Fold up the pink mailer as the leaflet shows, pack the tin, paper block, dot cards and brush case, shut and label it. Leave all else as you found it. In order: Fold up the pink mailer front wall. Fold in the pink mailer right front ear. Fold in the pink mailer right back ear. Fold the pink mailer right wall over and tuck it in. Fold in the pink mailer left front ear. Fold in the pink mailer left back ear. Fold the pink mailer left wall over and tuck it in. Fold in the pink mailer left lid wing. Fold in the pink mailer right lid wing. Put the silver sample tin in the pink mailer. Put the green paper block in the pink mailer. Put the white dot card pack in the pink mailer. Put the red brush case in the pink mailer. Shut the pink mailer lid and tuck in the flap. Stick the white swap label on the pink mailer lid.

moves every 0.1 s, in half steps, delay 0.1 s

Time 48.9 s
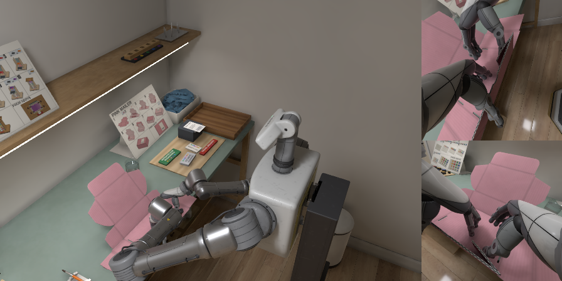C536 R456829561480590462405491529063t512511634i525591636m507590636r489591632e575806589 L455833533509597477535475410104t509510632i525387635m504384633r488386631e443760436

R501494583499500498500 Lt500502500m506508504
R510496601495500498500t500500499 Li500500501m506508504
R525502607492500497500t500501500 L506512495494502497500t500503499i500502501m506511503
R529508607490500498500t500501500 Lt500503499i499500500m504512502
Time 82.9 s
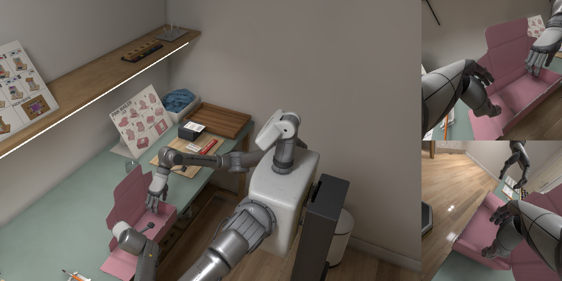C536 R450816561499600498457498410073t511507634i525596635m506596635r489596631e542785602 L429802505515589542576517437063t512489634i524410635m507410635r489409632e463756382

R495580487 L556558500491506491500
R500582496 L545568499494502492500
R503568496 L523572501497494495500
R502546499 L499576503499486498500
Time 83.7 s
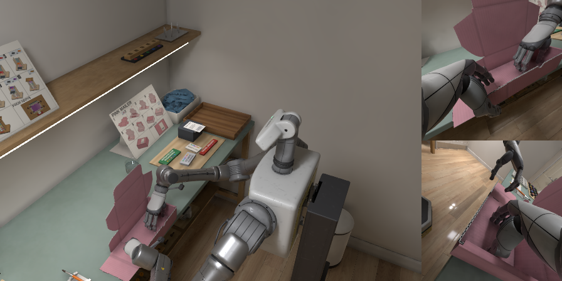C536 R448837556500600500458500409075t511505634i525596635m506597635r489597631e542790595 L437829506518590539581508442063t512489634i524409635m507410635r489409632e472775387

Rm500500501 L499500503500498500500e499502503
L501498502e498500501
hold
hold
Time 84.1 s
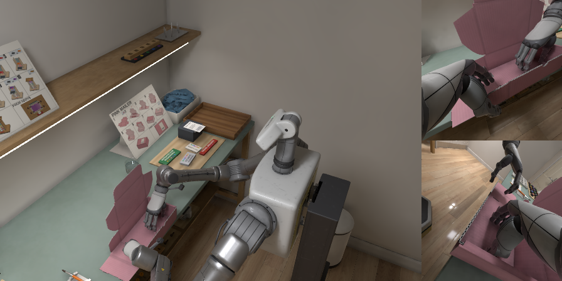C536 R448837556499600500458500409075t511505634i525596635m506596635r489597631e542790595 L437830506518590539582509443063t512489634i524409635m507410635r489409632e473776387

L463496524
L430494548
L433492574
L463494588
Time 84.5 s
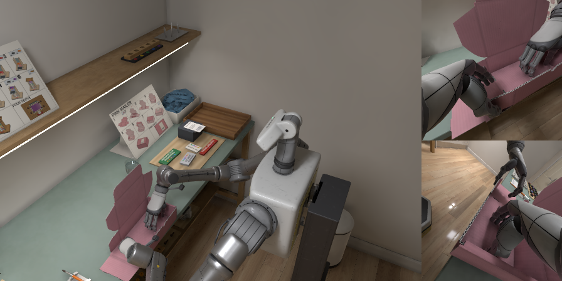C536 R448837556499600500458499409075t511505634i525596635m506596635r489597631e542790595 L430830510518590539582508443065t512490634i524409635m507410635r489409632e468775392

Rt500501500m500501501 L502494594t501497500e478528582
L536496590t501496500e494538575
L560498566e512542553
L566500540t500497500e522538529
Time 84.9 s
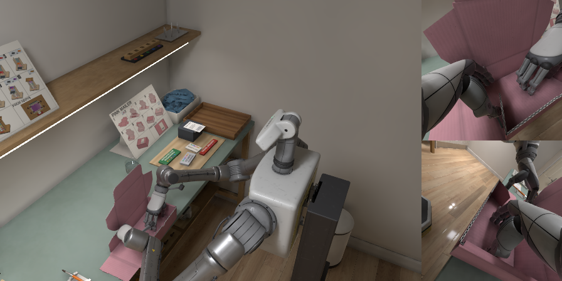C536 R448837556499600500458499409075t511505634i525596635m506596635r489597631e542791595 L428830528518590539582508443064t512490634i524409635m507410635r489409632e462780408

Rm500501502 L545500517
L515500503
L477500490t500501500
L448498473
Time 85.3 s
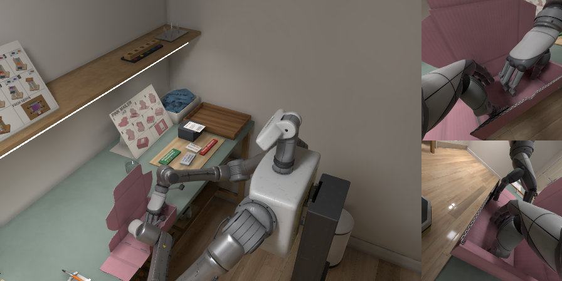C536 R448837556499600499458499409075t511505634i525597635m506596635r489597631e542791595 L436830533518590539582509443061t513486634i524409635m507410635r489409632e465785412

Rt500501500 L429496451502500499500t500502500
L428496432503500496500
L435498415503500492500e480436440
Rm501501501 L443498405503500489500t500501500e480426436
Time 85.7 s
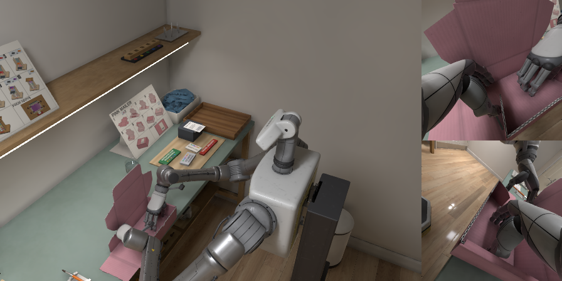C536 R448837556499600499458499409075t511505634i525597635m506596636r489597631e542791595 L424829524519590540582508443061t512488634i524409635m507411635r489409632e462778405

L449502398501500488500m499498500e483420437
L449504403501500488500e480420449
L445504434500500491500e470430482
L439506474499500494500
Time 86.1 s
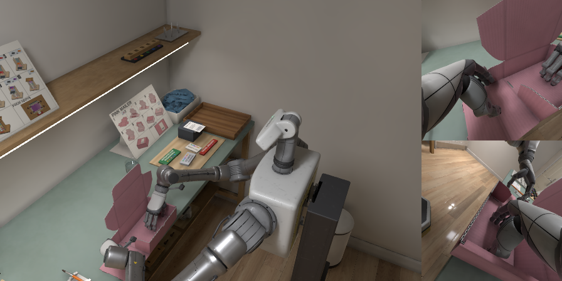C536 R448837556499600499458499409075t511505634i525597635m506596636r489597631e542791595 L413830504526587541582503443063t512489634i524409635m506409635r489409632e459762393

R504514503501498497500 L440506516
L451504544
Rt500502501m501502501 L490500566
L526494570
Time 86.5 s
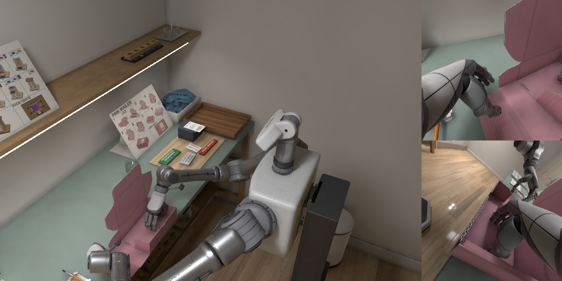C536 R448837556499600499458499409075t511505634i525597635m507596635r489597631e542791595 L401831504529586542582500443063t512489634i524409635m506409635r489409632e451755399

L553496544499504503500m500501500
Rm500502500 L562500510498508505500
L565502491498516513500
L563498487496526518500
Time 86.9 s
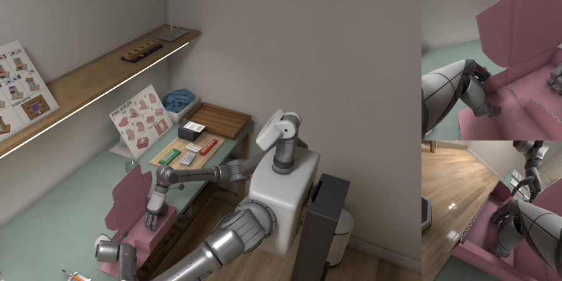C536 R448837556499600500458499409075t511506634i525597635m507596635r489597631e542791595 L409831513528587540581501441063t512489634i524409635m506409635r489409632e453761402

R505514502m500502501 L555496498495532521500i501502500
L547494512492532520500
Ri500498500m500500501 L540494524494532519500i501504500
Rt500506500i500495500m500498500 L533492532496534518500
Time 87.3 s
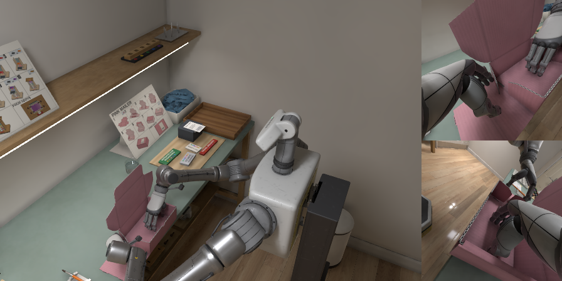C536 R448837556499600500458500409075t511505634i525597635m507596635r489597631e541790595 L420831512522592531567509426063t512489634i524408635m506410635r489409632e454761398

Rt500510500i500493500m500497500 L526492541498534517500
Rt500510500i500495500 L523492549499534519500
Rt500508500i500497500 L521496557499534519500i501499500e465472557
Rt500506500i500499500m500498500 L516498560500534518500i500499500m501498500
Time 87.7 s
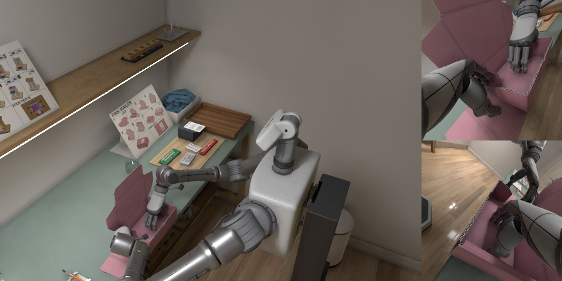C536 R448837556500600500458500409073t511506634i525594635m507596635r489597631e541790595 L425830519516596524546515412061t512489634i525411635m506411635r489409632e449757404

Rt500504500m500499500 L509498552501532515500i500499500
Rt500503500i500500501 L507500535500526513500
L505500518i500499500r500498500
Rt500502500i500501500m500500501 L501500502501504502500
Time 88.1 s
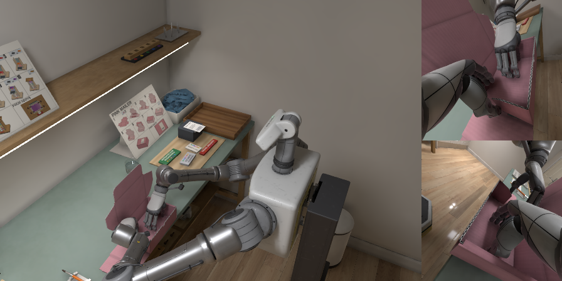C536 R448837556500600500458500409073t511506634i525594635m507596635r489597631e541790595 L427830529510597522523519405063t512489634i525410635m507409635r489411632e443751415

Rt500501500 L490496472506498503500r499498499
L478496441512494505500
L477496413517490507500
L479492400523488508500
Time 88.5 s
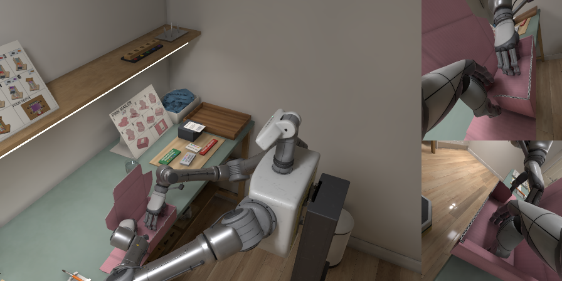C536 R448837556500600500458499409073t511506634i525595635m507596635r489597631e541790595 L425829525507596525522523405063t512489634i525410635m507409635r489409631e445752410

L492490398526488511500
Rt500501500 L505488402529488516500r500501501
R505514502 L518494402530486518500
L529504401531486520500
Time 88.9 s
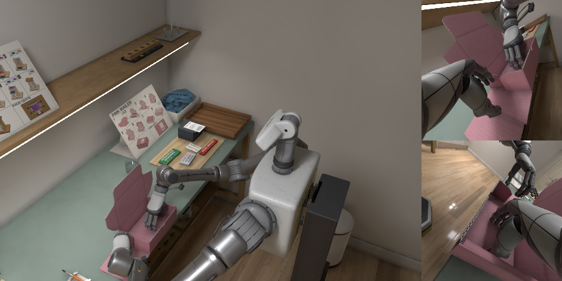C536 R448837556499600500458499409073t511506634i525595635m507595635r489597631e542790595 L422827506496591542527541413063t512489634i525410635m507409635r488408631e462761387

L543514401531484520500
L547518405528484519500
L534514437
L514506475507496505500
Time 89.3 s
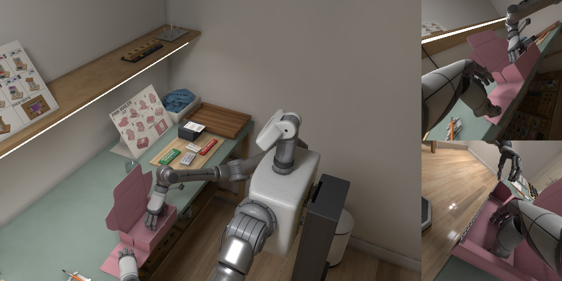C536 R448837556499600500458499409073t511506633i525595635m506595635r489597631e541790595 L429828486480579558528562426063t512489634i525410635m507409635r488409632e493777371

Ri500501500 L502502499
hold
hold
hold
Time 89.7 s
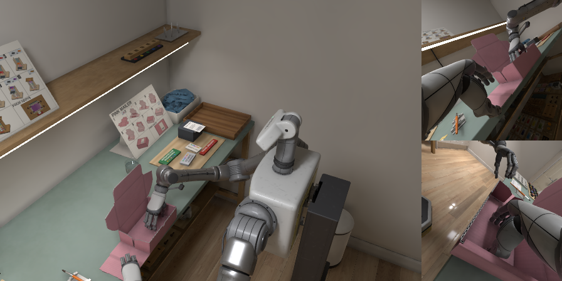C536 R448837556499600500458499409073t511506633i525595635m506595635r489597631e541790595 L431828483477576560528565429063t512489634i525410635m507409635r488409632e498779370

L502498499
hold
hold
hold
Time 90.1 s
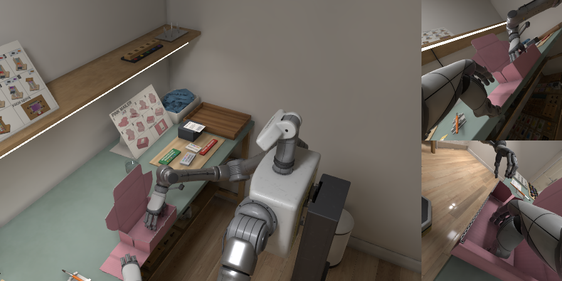C536 R448837556499600500458499409073t511506633i525595635m506595635r489597631e541790595 L431828483477576560528565429063t512489634i525410635m507409635r488409632e498779370

L541524488512498505500t499503500i500496500m500497500r500496500
L578550477525496509500t499507500i500493500m500494500r500493500
L592568472534496514500t498509500i500491500m500491500r500491500
L572570478535496515500
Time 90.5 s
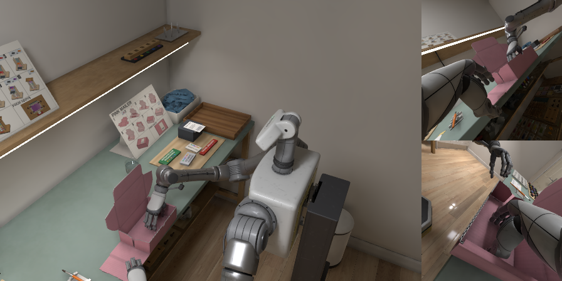C536 R448837556499600500458499409073t511505633i525595635m506595635r489597631e541790595 L438833481474570566526571435070t512492634i525406635m507406635r488405632e509784370

L544574488536500513500
L519576497536506513500
L500576504535512511500
L491574509533514512500
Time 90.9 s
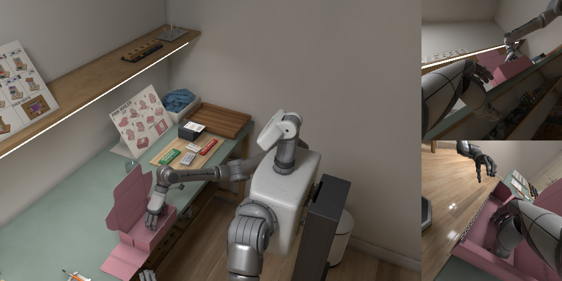C536 R448837556499600500458499409073t511506633i525595635m506595635r489597631e541790595 L448846478468548582518588456083t511498634i525400635m507399635r488399632e518795379

L482558514530514509500
L474540520524514508500
L454522529514510504500
L436508534504504503500
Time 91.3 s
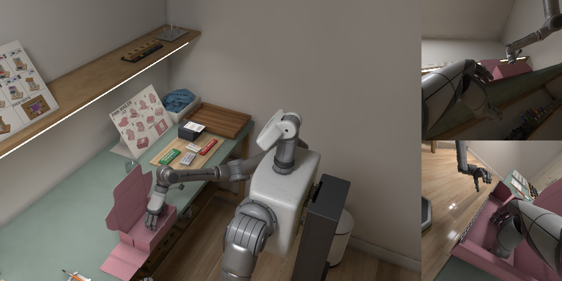C536 R448837556499600500458499409073t511506633i525595635m506595635r489597631e541790595 L445858481473526593508597475083t511499634i525400635m507399635r488399632e506805400

L448488525497500499500
L474472511493500499500
L486450494487500498500
L481432485482502496500
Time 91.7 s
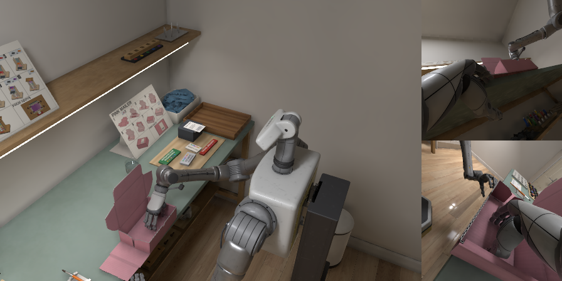C536 R448837556499600500458499409073t511506633i525595635m506595635r489597631e541790595 L436856485475525593507597476083t511498634i525400635m507399635r488399632e498805408

L466418479477506494500r500498499
L458416479469508493500e463422404
L466414491465508494500r500499500
L482416505464508492500m498498500
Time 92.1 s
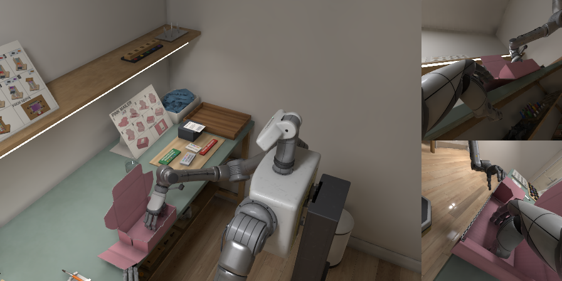C536 R448837556499600500458499409074t511506633i524596635m506595635r489597631e541790595 L430843482480542589509591459082t511499634i525400635m508401635r489399631e495794388

L489424517468514494500m498497500
L484434526471520497500
L470446538477528499500m499496500
L461452550481532499500m499496500
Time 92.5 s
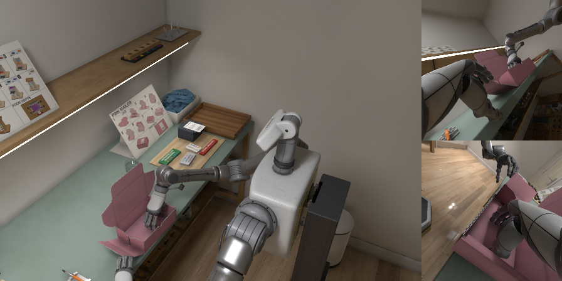C536 R448837556499600500458499409074t511506633i524596635m505595635r489597631e541790595 L427829484490562578507578438082t511499634i525400635m507401635r489398631e485777377

L467456558486536499500m499496500
L485458562488538499500m499496500
L503462566491540500500m499496500
L515464576493538499500
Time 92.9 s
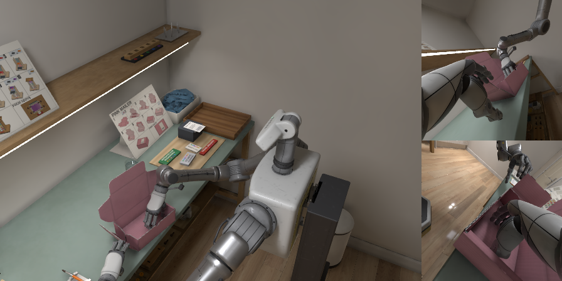C536 R448837556499600500458499409074t511505633i524596635m505595635r489597631e542790595 L421821494508570571492572431082t511499634i525400635m507400635r489398631e465765386

L527468590493532499500m498496500
L535476597490522503500
L536488581479512507500m500498500
L529498559470506511500i499499500
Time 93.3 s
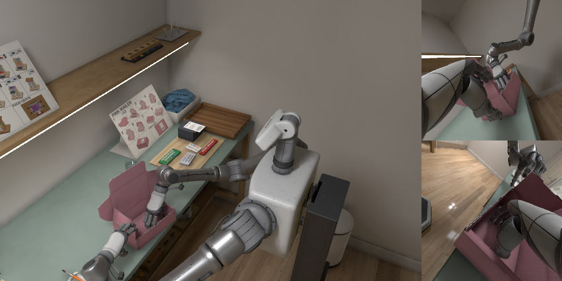C536 R448837556499600500458499409075t511505633i524596635m506595635r489597631e542790595 L426815511523574564475568431083t511499634i526401635m505398635r489398631e453761401

L521506543465502514500i497496500m501497501
L514512535463500515500
L510514527463498515500i496493499m502498501
L506516520463498515500i496492499
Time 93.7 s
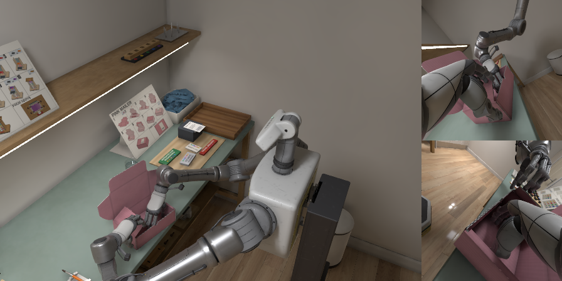C536 R448837556499600500458499409076t511504633i524596635m506595635r489597631e542790595 L431817519518588544468548418081t511498634i527404636m505398635r489398631e446752408

L504516512463498515500i496491498m502500500
L500514509465498514500i495491498m501501500
L498508505476496510500i495490498m501502500
Li496493499m501503500
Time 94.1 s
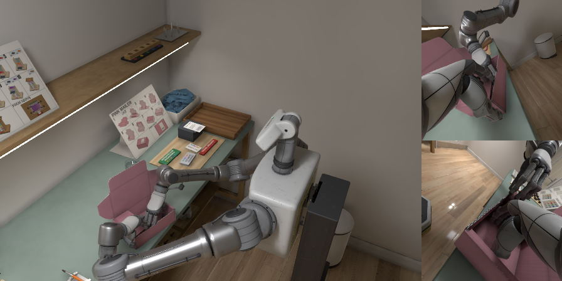C536 R448837556499600500458499409076t511504633i524596635m506595635r489597631e542790595 L432821521508597521464522409084t511498634i526401635m507396635r489398631e439738417

Li502502501m500503500
L501500497i503505501m500503500
hold
Lm499503500
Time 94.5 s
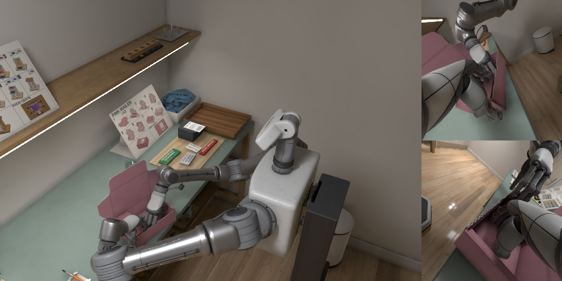C536 R448837556499600500458499409076t511504633i524596635m506595635r489597631e542791595 L431821521506598517465518408085t511499634i524397635m507398635r489398631e438735419

L502500504t500498500i500503500m499503500r500502500
L504500507498500501500t501496500i500506500m499505500r500505500
L505500509496500502500t501496500m500505500
L506498511496500500500t501496500i500506500m500505500r500505500
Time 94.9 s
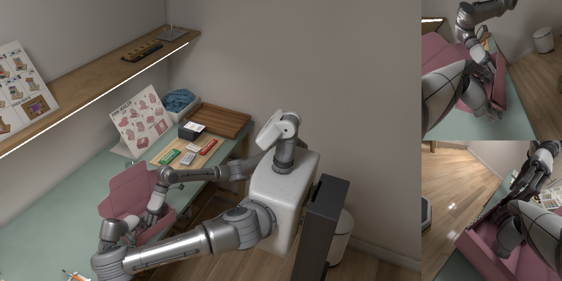C536 R448837556499600500458499409076t511504633i524596635m506595635r489597631e542791595 L431821522506598516465517408079t511497634i525402635m507400635r489401631e438735419

L506496511496502500500t501496500i500506500m500505500r500505500
L506496511495500503500t501496500i500506500m500505500r500505500
L506504511495500503500t501495500i500505500m500505500r500505500
L505520509496500502500t501495500i500505500m500505500r500505500
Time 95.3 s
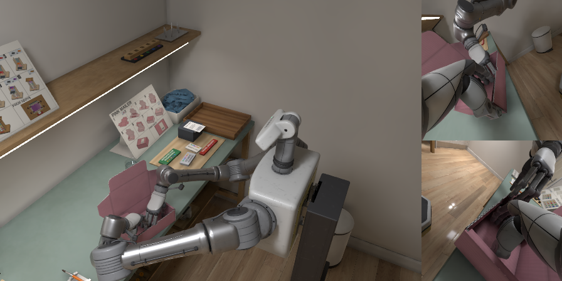C536 R448837556499600500458499409076t511504633i524596635m506595635r489597631e542791595 L432821523505599513465514407067t512492634i525410635m507407635r489407631e436733423

L502534504494500501500t501495500i500505500m500505501r500505500
L499538498490500503500t501495500i500505500m500505501r500505500
L497532495488500507500t501496500i500505500m500505500r500505500
L499528494488500507500t500501500i500505500m500499500r500505500
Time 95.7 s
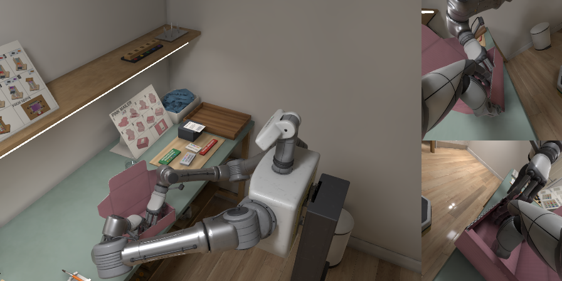C536 R448837556499600500458499409076t511504633i524596635m506595635r489597631e542791595 L432826524504599509465510407056t513486634i525416635m507412635r489413631e436734427

L499520494487500505500m500498500r500499500
L498516492487500505500i501505500r500499500
L499514489487500505500
L498512488488502504500i501505500
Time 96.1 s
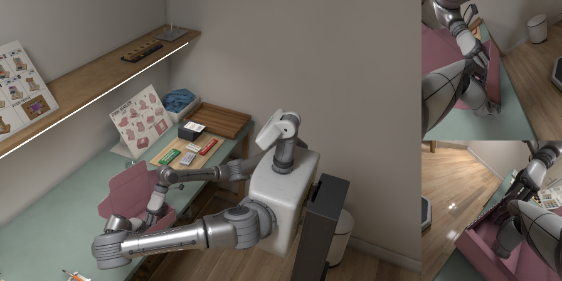C536 R448837556499600500458499409076t511504633i524596635m506595635r489597631e542791595 L431831523500600501465501406055t513487634i524417635m507412635r489413631e435732432

L499510489492502502500
L502508495
L504508498i500506500
hold
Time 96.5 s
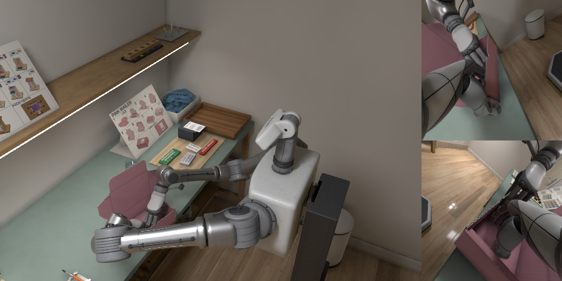C536 R448837556499600500458499409076t511504633i525597635m506596635r489597631e542790595 L430832522499600496465496406056t512487634i524418636m507412635r489413631e434730434

L504504498i501507499
Li501507499
hold
hold
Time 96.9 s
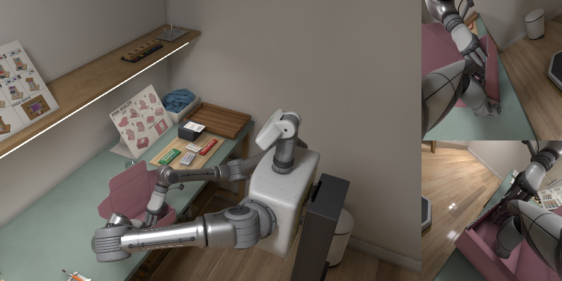C536 R448837556499600500458499409076t511504633i525597635m506596635r489597631e542790595 L430833522499600496465496406054t512487634i524420636m507412635r489413631e434730435

hold
hold
hold
hold
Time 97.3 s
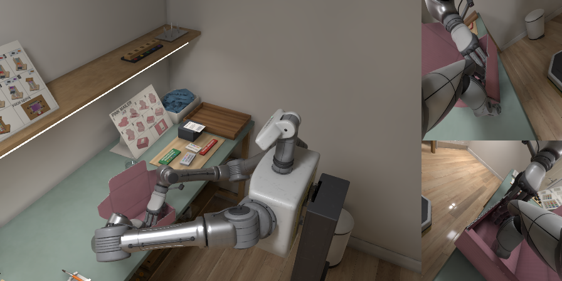C536 R448837556499600500458499409076t511504633i525597635m506596635r489597631e542790595 L430833522499600496465496406054t512487634i524421636m507412635r489413631e434730435

hold
L504502495498500501500t500493500i500504499m500502500
Lt501491500i500505499
Lt500492500i500506499m500502500
